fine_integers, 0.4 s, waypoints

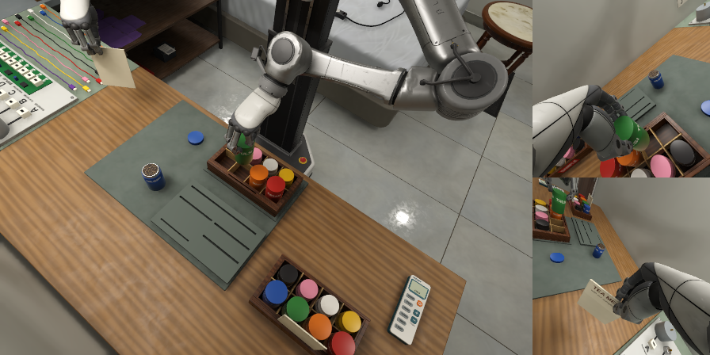R 523 -306 222, 1 0 -100, 77 64 1, 0, tips 18 46 133, 25 60 134, 7 58 132, -11 43 71. L 491 197 193, 0 0 -100, -100 9 0, 42, tips 14 -20 134, 27 -78 135, 6 -79 135, -11 -46 60. Base. Camera 858 465 770, -47 -24 -85, -59 80 10
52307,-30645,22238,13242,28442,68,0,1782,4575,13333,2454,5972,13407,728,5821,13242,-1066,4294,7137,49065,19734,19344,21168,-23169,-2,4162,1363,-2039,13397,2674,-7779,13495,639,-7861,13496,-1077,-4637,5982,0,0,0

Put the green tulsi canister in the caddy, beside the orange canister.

52322,-30648,22230,13243,28442,62,0,2204,6593,12449,2291,4976,12996,615,4919,12763,-1064,4293,7145,49188,19559,15461,21337,-23350,140,2655,1862,-6238,11997,2354,-5739,13033,616,-5782,12807,-1072,-4553,6049,1,2,-2
